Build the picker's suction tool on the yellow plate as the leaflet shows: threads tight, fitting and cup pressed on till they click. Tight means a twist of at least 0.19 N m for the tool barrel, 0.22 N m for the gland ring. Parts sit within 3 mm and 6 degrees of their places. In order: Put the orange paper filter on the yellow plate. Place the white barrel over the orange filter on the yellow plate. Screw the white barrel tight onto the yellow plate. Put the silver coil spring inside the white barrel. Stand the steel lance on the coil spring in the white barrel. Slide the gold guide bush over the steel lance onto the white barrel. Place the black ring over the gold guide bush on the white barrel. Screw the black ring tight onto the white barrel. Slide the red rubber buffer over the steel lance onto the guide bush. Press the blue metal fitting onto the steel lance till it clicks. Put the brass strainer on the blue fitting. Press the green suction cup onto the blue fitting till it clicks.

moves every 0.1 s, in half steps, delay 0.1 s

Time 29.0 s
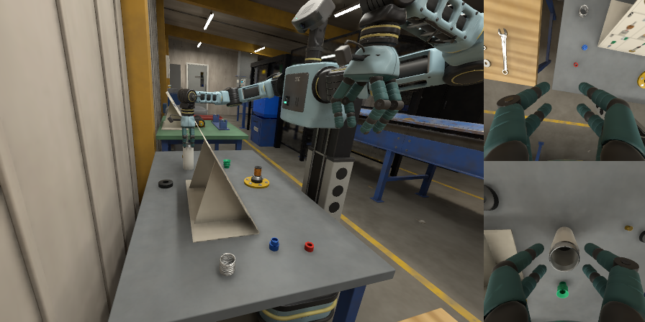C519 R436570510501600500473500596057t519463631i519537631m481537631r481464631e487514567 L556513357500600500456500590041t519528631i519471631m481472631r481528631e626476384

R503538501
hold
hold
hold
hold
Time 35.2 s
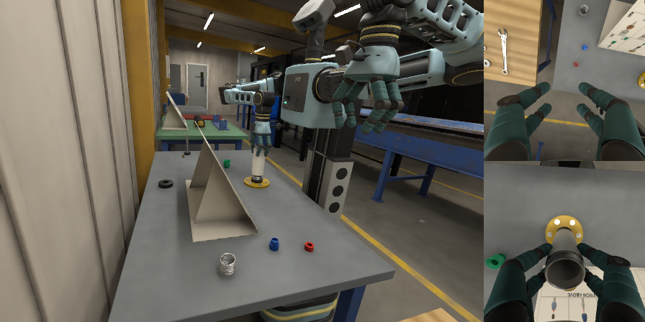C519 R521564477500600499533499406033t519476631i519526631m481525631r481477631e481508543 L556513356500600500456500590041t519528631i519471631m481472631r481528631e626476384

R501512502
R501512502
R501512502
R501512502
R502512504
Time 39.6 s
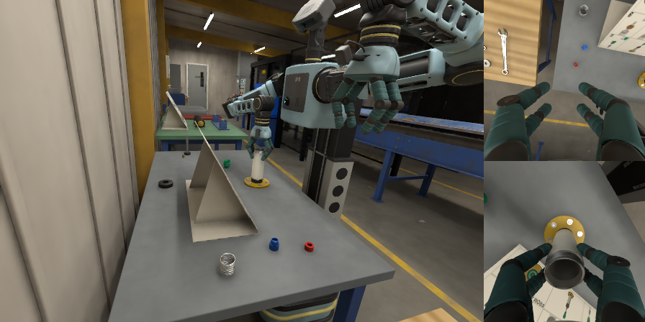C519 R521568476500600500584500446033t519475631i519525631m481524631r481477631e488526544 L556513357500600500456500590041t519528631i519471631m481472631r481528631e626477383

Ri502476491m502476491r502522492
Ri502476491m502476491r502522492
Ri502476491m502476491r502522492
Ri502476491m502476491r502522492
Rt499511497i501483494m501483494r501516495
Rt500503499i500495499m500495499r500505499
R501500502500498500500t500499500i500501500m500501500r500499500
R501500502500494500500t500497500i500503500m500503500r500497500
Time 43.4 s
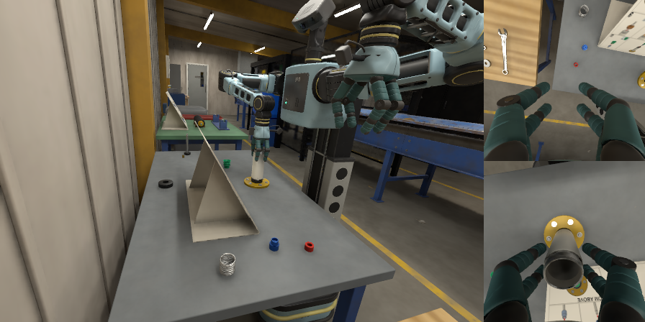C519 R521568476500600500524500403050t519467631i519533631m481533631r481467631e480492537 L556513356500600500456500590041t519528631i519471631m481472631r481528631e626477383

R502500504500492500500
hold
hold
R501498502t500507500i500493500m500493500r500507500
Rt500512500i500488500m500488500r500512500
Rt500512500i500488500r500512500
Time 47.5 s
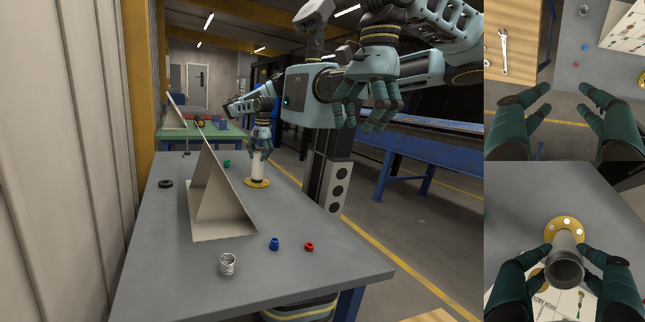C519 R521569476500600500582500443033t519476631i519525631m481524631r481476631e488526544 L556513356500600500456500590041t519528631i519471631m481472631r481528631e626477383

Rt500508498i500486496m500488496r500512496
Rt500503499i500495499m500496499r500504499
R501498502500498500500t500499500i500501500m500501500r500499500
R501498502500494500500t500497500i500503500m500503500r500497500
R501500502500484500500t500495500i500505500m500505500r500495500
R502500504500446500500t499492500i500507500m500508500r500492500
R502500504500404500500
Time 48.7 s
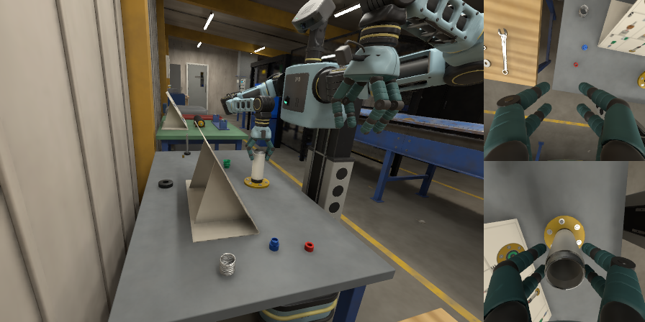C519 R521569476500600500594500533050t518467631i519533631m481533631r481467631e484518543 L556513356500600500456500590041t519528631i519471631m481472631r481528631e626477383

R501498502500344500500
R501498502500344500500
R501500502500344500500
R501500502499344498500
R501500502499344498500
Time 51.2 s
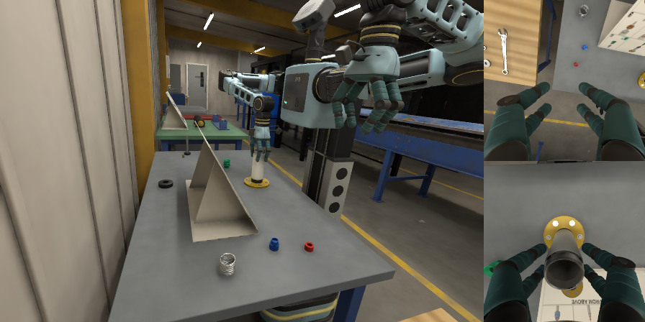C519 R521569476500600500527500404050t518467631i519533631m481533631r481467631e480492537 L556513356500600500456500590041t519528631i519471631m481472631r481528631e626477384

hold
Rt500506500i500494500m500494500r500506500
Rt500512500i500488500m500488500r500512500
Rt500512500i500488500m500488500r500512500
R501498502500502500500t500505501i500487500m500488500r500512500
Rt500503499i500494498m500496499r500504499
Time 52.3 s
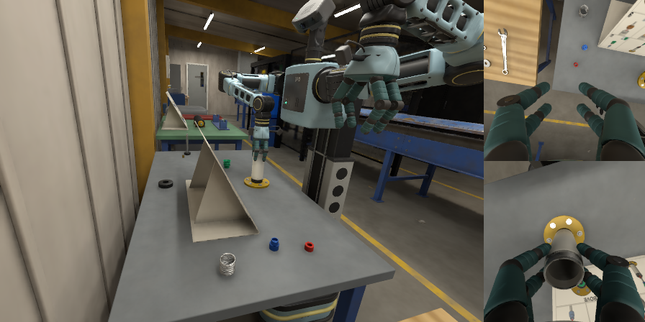C519 R521569476500600500488500401035t519474631i519525631m481524631r481475631e480494538 L556513357500600500456500590041t519528631i519471631m481472631r481528631e626477383

R503498501500652500500t500515495i500477491m500480492r500522492
R503498501500656500500t500517495i500475491m500478492r500524491
R503498501500656500500
R503498501498658501500t499516495
R503498501499658503500
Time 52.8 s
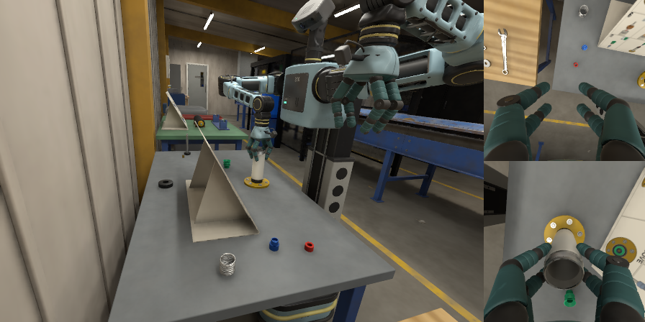C519 R521569477501600500408501461034t519475631i519525631m481523631r481475631e480499539 L556513357500600500456500590041t519528631i519471631m481472631r481528631e626477384

R503498501498658501500
R502498499500658500500
R502498499500658500500
R500498500500658500500
R500498500498658501500
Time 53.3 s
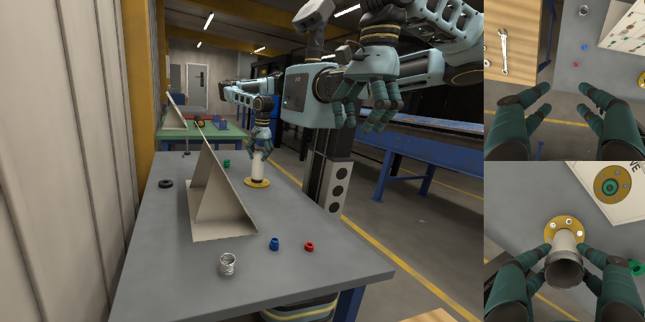C519 R521569477501600500422500563034t519475631i519525631m481523631r481475631e481505541 L556513357500600500456500590041t519528631i519471631m481472631r481528631e626477383

R500498500499656503500e505526504
R500498500501656502500
R500498500500658500500
R498498501500658500500
R498498501498658501500
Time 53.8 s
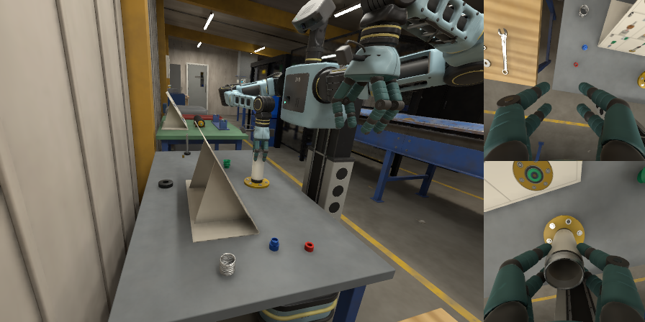C519 R522569477500600500518500598034t519475630i519525631m481523631r481476631e482511542 L556513356500600500456500590041t519528631i519471631m481472631r481528631e626477383

R498498501501658502500
R498498501501658502500
R498498501500658500500
R499498503498658501500
R499498503498658501500
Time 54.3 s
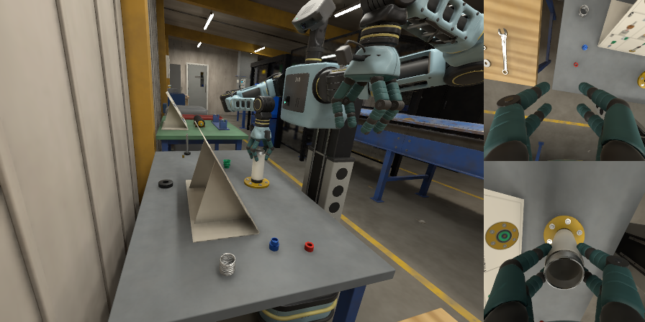C519 R521569476500600500595500530034t519475630i519525631m481523631r481476631e484519543 L556513356500600500456500590041t519528631i519471631m481472631r481528631e625477383

R499498503501656502500
R499500503500648500500
R499500503500610500500
hold
hold
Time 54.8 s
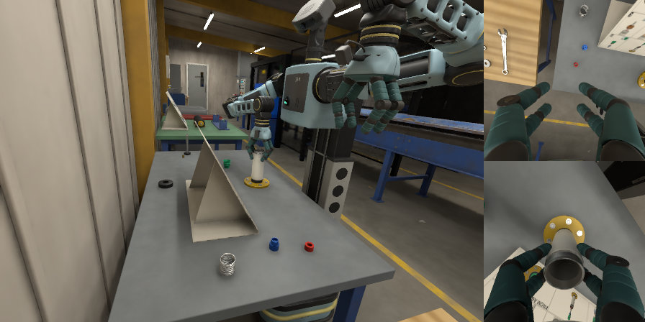C519 R521569476500600500584500446034t519475630i519525631m481523631r481476631e488526544 L556513356500600500456500590041t519528631i519471631m481472631r481528631e625477383

R502498504
hold
Rt499512496i501478492m501481493r501519493
Rt499511497i501481493m501484494r501517494
Rt499509498i501484495m501486496r501514496
Rt500503500i500494499m500495499r500505499
R502498504501498502500t500499500i500501500m500501500r500499500
R502498504501496502500t500497500i500503500m500503500r500497500
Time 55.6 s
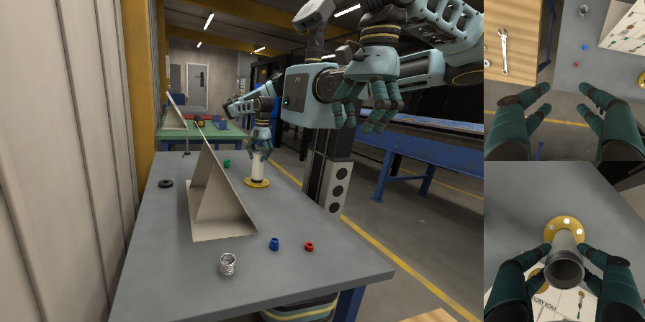C519 R521569476500600500582500443036t519474631i519527632m481525631r481475631e488526544 L556513356500600500456500590041t519528631i519471631m481472631r481528631e626477383

R501500502500484500500t500495500i500505500m500504500r500495500
R501500502500444500500t500492500i500507500m500508500r500492500
R501500502500400500500m500509500r500493500
R501498502500366500500t500497500i500503500m500506500r500496500
R501498502500350500500m500502500
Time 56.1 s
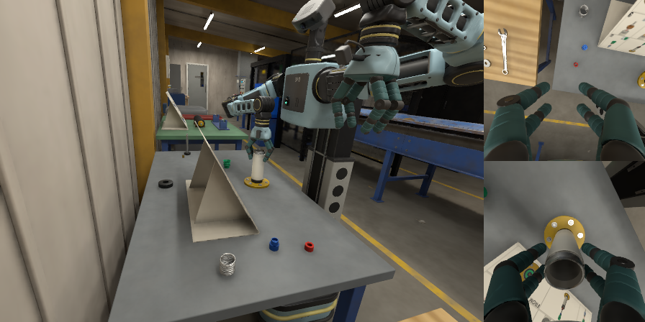C519 R521569476500600500599500483051t519466631i519533632m481534631r481467631e486522544 L556513357500600500456500590041t519528631i519471631m481472631r481528631e626477383

R502498504500344500500
R501500502500340500500m500499500
R502500504500340500500
R501500502500340500500
R501498502500340500500
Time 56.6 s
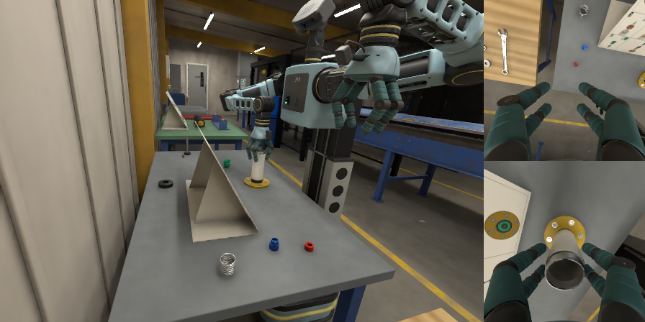C519 R521569476500600500561500579051t519466631i519533632m481533631r481467631e483514543 L556513356500600500456500590041t519528631i519471631m481472631r481528631e626477383

R501498502500340500500
R501498502500340500500
R502498504500348500500
R501498502500388500500
hold
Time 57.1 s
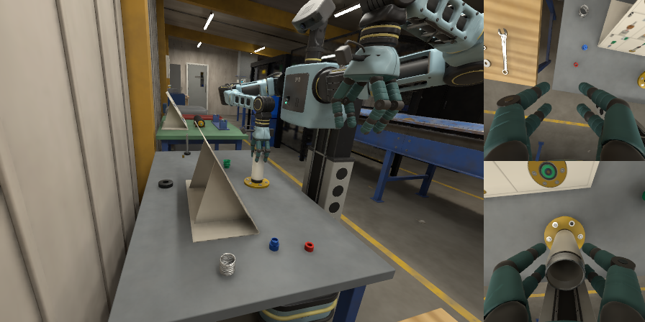C519 R521569476500600500463500593051t519466631i519533632m481533631r481467631e481507541 L556513356500600500456500590041t519528631i519471631m481472631r481528631e626477383

R501500502500472500500
hold
hold
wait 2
Rt499506500i500494499m500494500r500506500
Rt499512500i500488499m500488500r500512500
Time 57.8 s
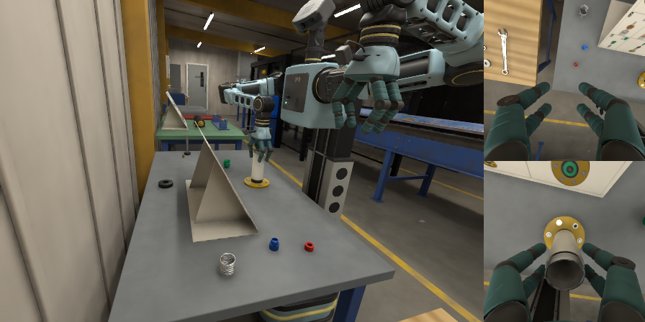C519 R521569476500600500452500588051t519466631i519533632m481533631r481467631e481507541 L556513356500600500456500590041t519528631i519471631m481472631r481528631e626477383

R501498502500502500500t500512500i500488500m500488500r500512500
Rt500512500i500488500m500488500r500512500
Rt500502500i500496499m500495499r500504499
R501500502500510500500t500507497i500487495m500485495r500514495
R500500504500544500500t500513494i500477491m500476490r500523491
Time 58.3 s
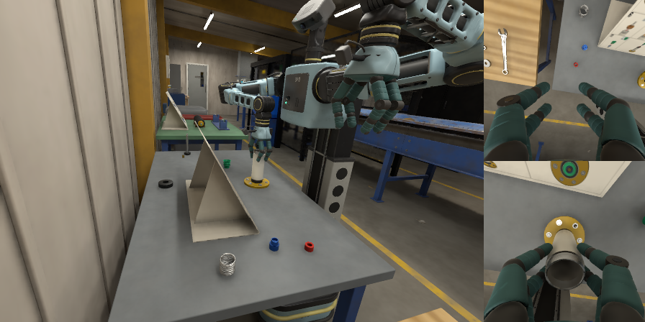C519 R521569476500600500453500588034t519475632i519526632m481527632r481474632e481507541 L556513356500600500456500590041t519528631i519471631m481472631r481528631e626477383

R502500504500582500500t500516494i500475490m500473489r500525490
R501498502498612501500t500515495i500476491m500475490
R501498502498628501500m500476491
R501498502498634501500
R501498502500638500500
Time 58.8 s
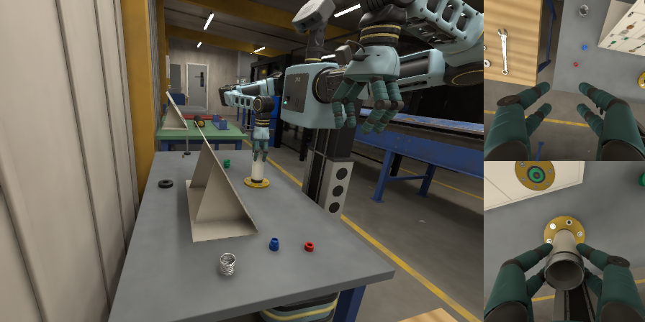C519 R521569476500600500512500599031t519476630i519524631m481525631r481475631e482511542 L556513357500600500456500590041t519528631i519471631m481472631r481528631e626477383

R501498502500640500500
R501498502500638500500e509526504
R501498502500624500500
R501498502500608500500
R501498502500588500500
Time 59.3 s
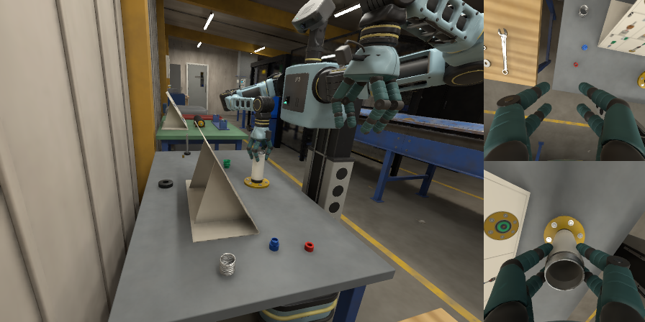C519 R521569477500600500586500551031t519477630i519524631m481525631r481475631e484517543 L556513357500600500456500590041t519528631i519471631m481472631r481528631e626476383

R501498502501572502500
R501498502501554502500
R501498502501540502500
R501498502500526500500
hold
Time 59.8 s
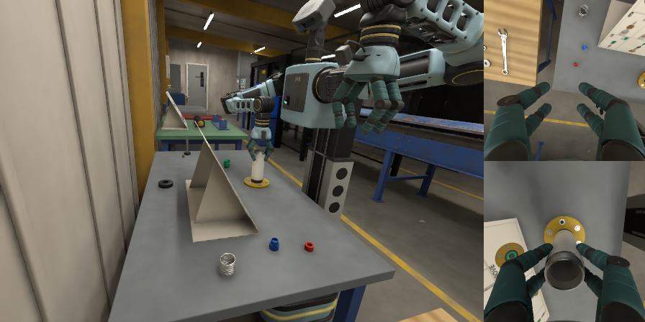C519 R521569477500600500599500511031t519476630i519524631m481525631r481476631e485520544 L556513356500600500456500590041t519528631i519471631m481472631r481528631e626476383

hold
hold
hold
Rt499511497i501482494m501481494r501518494 L489512501500498500500t500499500i500503499m500501500r500499500
Rt500504499i500494498m500493498r500506498 L473528500500494500500i500501500
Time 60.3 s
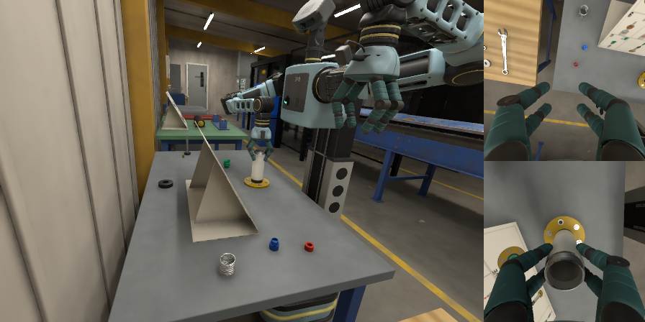C519 R521569477500600500600500508031t519476630i519524631m481525631r481476631e485520544 L556513356500600500456500590040t519528631i519472631m481472631r481528631e625476383

Rt500499500i500501500m500501500r500499500 L449554497500490500500i500501500
R500494500t500497500i500503500m500503500r500497500 L430576496500488500500
R501478502t500495500i500505500m500505500r500495500 L413594493498484501500
R501454502t500492500i500507500m500507500r500492500 L403606492498482501500
R498418505500508500500i500507500e478446493 L397612493498480501500
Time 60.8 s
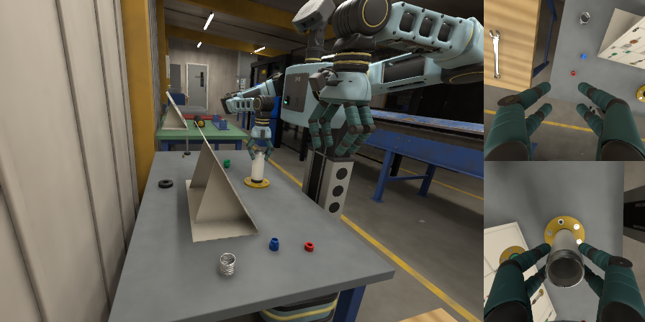C519 R521567476500600500600500507042t519471630i519530631m481530631r481471631e485519543 L542528355501600500448500585039t519527631i519473631m481473631r481527631e616477374

R490390516500516500500i500504500m500503500r500496500e472410499 L395614494499480503500
R469380543500526500500t500499501e473396539 L393616495499480503500
R446386573500536500500e486412586 L393616495497480504500
R425400598500544500500e502422630 L394616496497480504500
R415412614500546500500e523424648 L394616496496480502500
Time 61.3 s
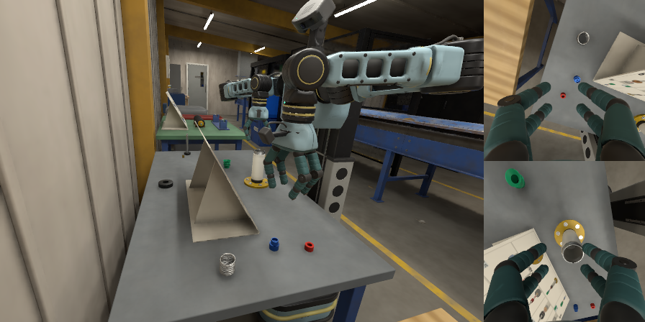C519 R514545485500600499599500489050t519467631i519533631m481533631r481467631e481502554 L521551353501600501437500577039t519527631i519473631m481473631r481527631e596487363

R413422622502548499500e541434661 L396618496496480502500
R415426626502548499500 L400620494496480502500
R420430632502548499500 L406620493497482504500
R426434640502548499500 L419614495497484504500
R438440650502548499500 L440596497497486504500
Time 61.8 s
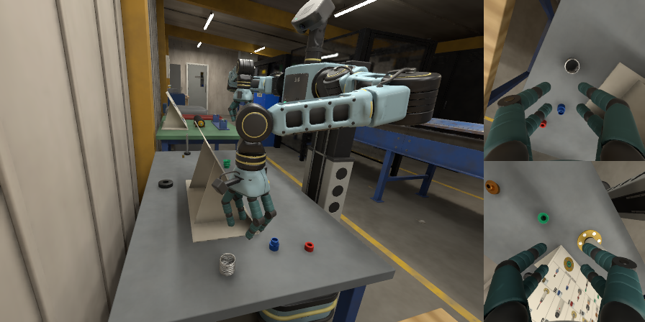C519 R497531510500600499591499458050t519467631i519533631m481533631r481467631e493493585 L501575351501600501427500569039t519527631i519473631m481473631r481527631e575503361

R451446657503550501500 L463576499496488502500
R465452663503550501500 L482548500
R481458666503550501500
R493464668503548501500
R503468670502548499500
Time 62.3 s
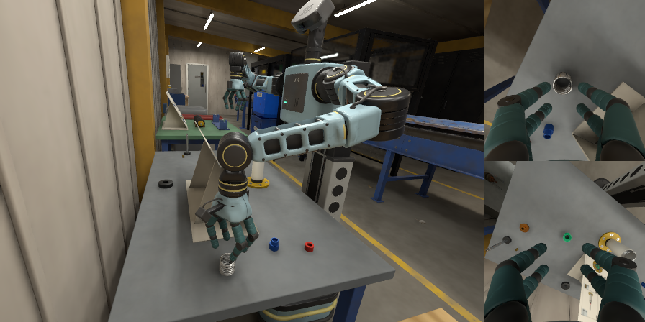C519 R490522541500600499572499430050t519467631i519533631m481533631r481467631e522490607 L497585351501600500424500565039t519527631i519473631m481473631r481527631e569508362

R512472670504548498500
R517474671504550498500
R519476671502550499500e655474507
R521476670502548499500e649450492
R523476666503548501500e632430476
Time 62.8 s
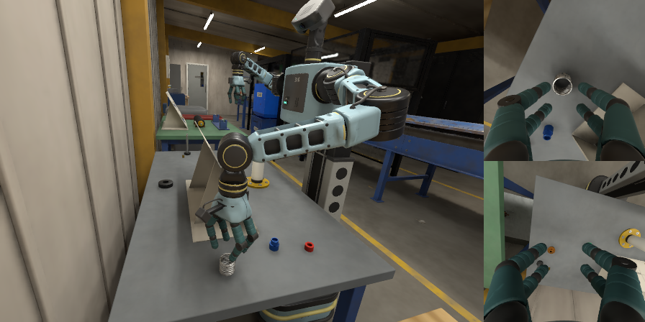C519 R492517573500600498545498411050t519467631i519533631m481533631r481467631e554487612 L496585351500600500424500565039t519527631i519473631m481473631r481527631e569508362

R523476657504544500500e609420468
R519478632504538500500e580428467
R514482601505528502500e550448474
R509488565505518502500
hold
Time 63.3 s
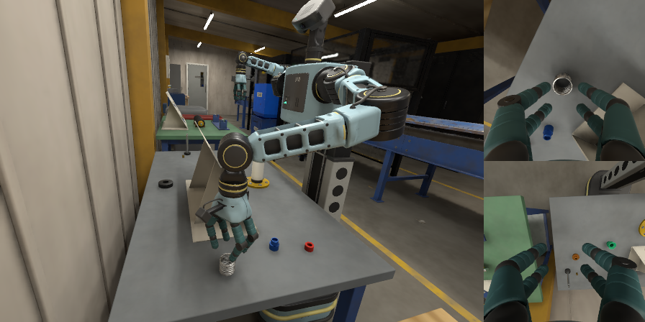C519 R495513597500600499523499403050t519467631i519533631m481533631r481467631e569475607 L496585351500600499424500565039t519527631i519473631m481473631r481527631e569508363

hold
hold
hold
R503500501
hold
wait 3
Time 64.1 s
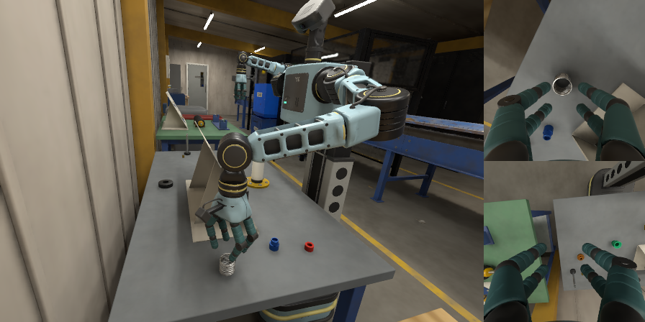C519 R495513599500600500521500402050t519467631i519533631m481533631r481467631e570474606 L496585351500600499424500565039t519527631i519473631m481473631r481527631e569508363

hold
L502506495
L499512489
L499526489
R502500499 L500534491
L500536496
L502532499
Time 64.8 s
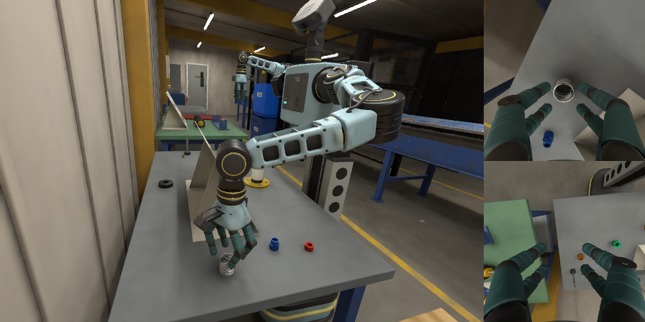C519 R495513599500600500521500402050t519467631i519533631m481533631r481467631e570474606 L496590350500600500424500565039t519527631i519473631m481473631r481527631e567510363

L503522501
L503512501
hold
R503500501
hold
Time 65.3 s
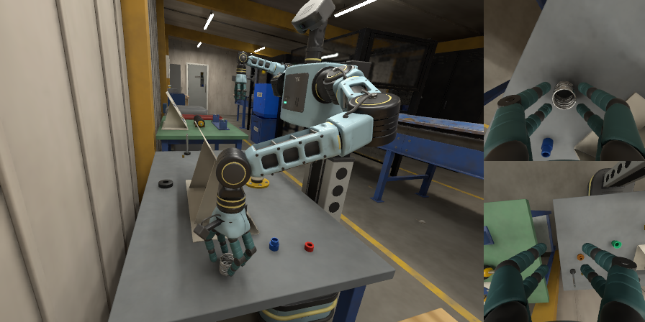C519 R495513599500600500521500402050t519467631i519533631m481533631r481467631e570474606 L496593350500600499424500565039t519527631i519473631m481473631r481527631e566511364

hold
Lt500488500i500512500m500511500r500488500
hold
Lt500487500i500513500m500512500r500488500
Lt500494500i500506500r500495500
Lt500495500i500501500m500505500r500501500
Lt500496498i500507497m500505498r500494498
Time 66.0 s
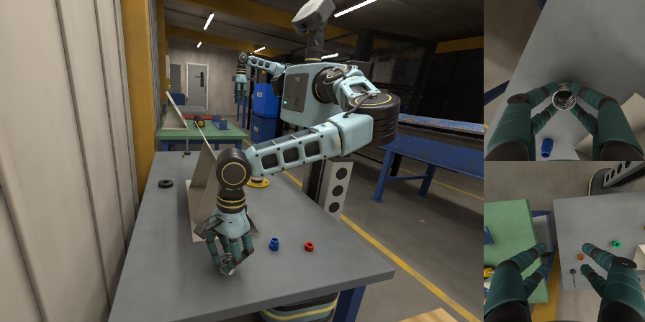C519 R495513599500600500521500402050t519467631i519533631m481533631r481467631e570474606 L496593350500600499424500565015t519515632i519484632m481484631r481516631e566511364

Lt500493496i500513494m500511495r500487495
Lt500490495i500518492m500516493r500482493
Lr500485494
Li500515494m500514494
hold
hold
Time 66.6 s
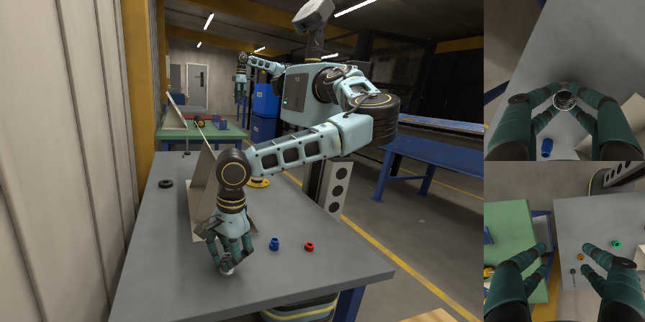C519 R495513599500600500521500402050t519467631i519533631m481533631r481467631e570474606 L496593350500600499424500565010t519513630i519486630m481486630r481514630e566511364

L503478501
L504456503500502500500
L516424510501514502500
L534402518501528502500
L559390535503542501500
L581390552502550499500
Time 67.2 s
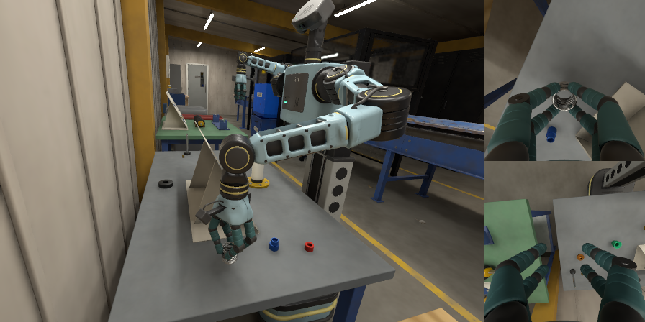C519 R495513599500600500521500402050t519467631i519533631m481533631r481467631e570474606 L499581351499600499430500571010t519513630i519487630m481486630r481514630e574504361

L589398575502554499500
L584408596502556499500
L565422620504556498500
L544436637504556498500
L523448648503556496500
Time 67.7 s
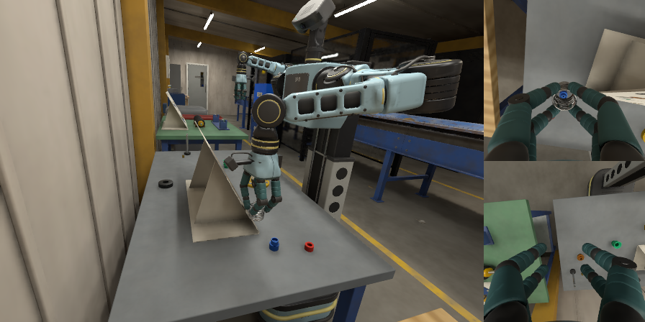C519 R495513599500600500521500402050t519467631i519533631m481533631r481467631e570474606 L513562368498600500460500591010t519513630i519487630m481486630r481514630e589492361

L508456654504556498500
L496462658504556498500
L491466660502556499500
L488468659503556501500e400550498
L487470660503556501500
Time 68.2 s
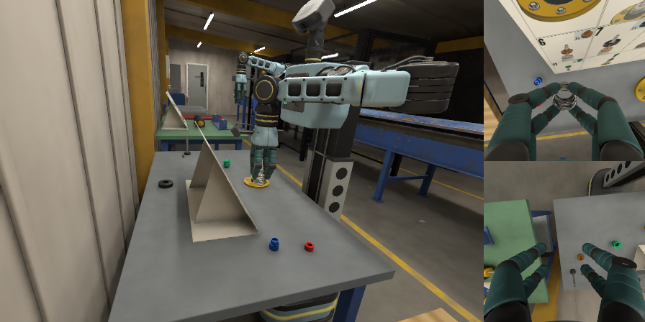C519 R495513599500600500521500402050t519467631i519533631m481533631r481467631e570474606 L514554398499600501496499600010t520512630i519487630m481487630r481514630e579498361

L488470659503556501500t499492497i501513495m501512495r501485494
L491470660503558501500
L497470659501556502500
L505472660501556502500
L515474659501556502500i501514495m501513495r501486494e347512578
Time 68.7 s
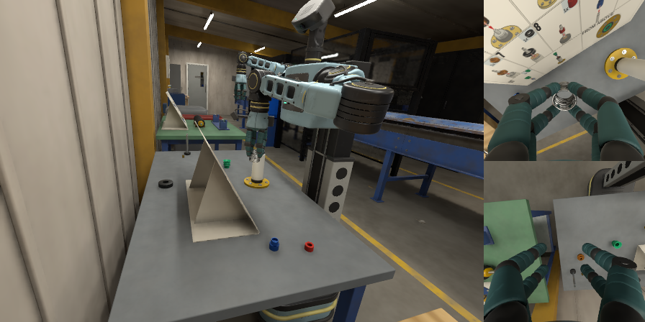C519 R495513599500600500521500402050t519467631i519533631m481533631r481467631e570474606 L512549430499600502534499594010t520512630i519486630m481487630r481513630e550509368

L524476659503556501500e352480588
L532478657503556501500e360458600
L538484654501556502500i501514494m501513495r501486494e370450613
L540498646502554504500i501514494m501512495r501486494e390468618
L536516630503550501500i501514494m501512495r501486494e415486614
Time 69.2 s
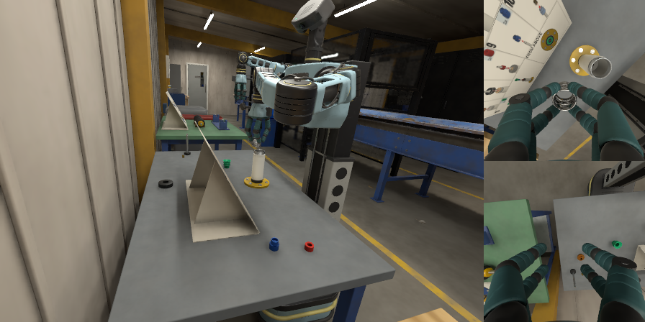C519 R495513599500600500521500402050t519467631i519533631m481533631r481467631e570474606 L517544462499600502567499574010t520512630i519486631m481487630r481513630e522503388

R504498498 L528534593503540501500i501514494m501512495r501486494
L519544553503530501500t498492497i501514494m501512495r501486494
L509536522503520501500i501514494m501512495r501486494
L505522506i501514494m501512495r501486494
Li501514494m501513495r501486494
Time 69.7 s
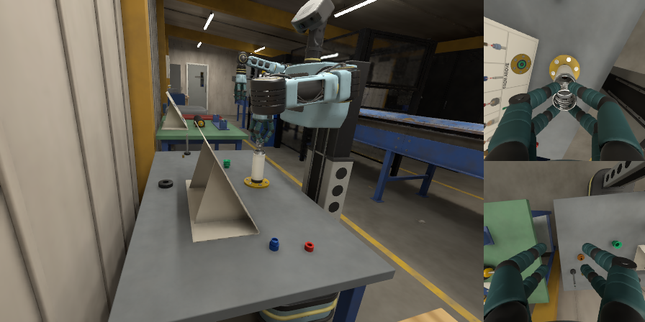C519 R495513599500600500521500402050t519467631i519533631m481533631r481467631e570474606 L521551476499600502583500556010t519512630i519487631m481487630r481513630e516504400

Li502514494m501513495r501486494
L502500499503500501500i502514494m502513495r502486494
L502500499i502514494m502513495r502486494
Li502514494m502513494r502486494
Li502514494m502513494r502486494
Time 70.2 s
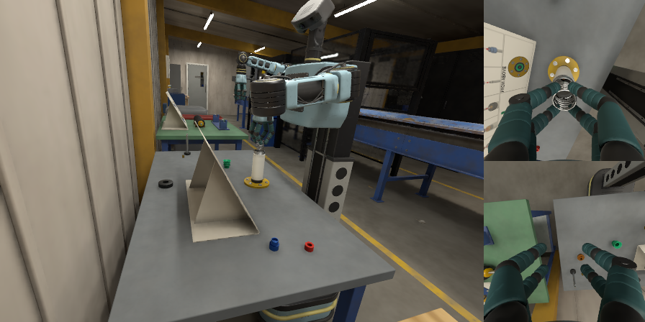C519 R495513599500600500521500402050t519467631i519533631m481533631r481467631e570474606 L521551477499600504583499555010t519512630i519487631m481487630r481513630e516505399

L503504496503500501500i502514494m502513494r502486494
L503508496504500500500i502514494m502513495r502486494
L503512496i502514494m502512495r502486494
L501512497i502514494m502512495r502486494
L502512499i502514494m502513495r502486494
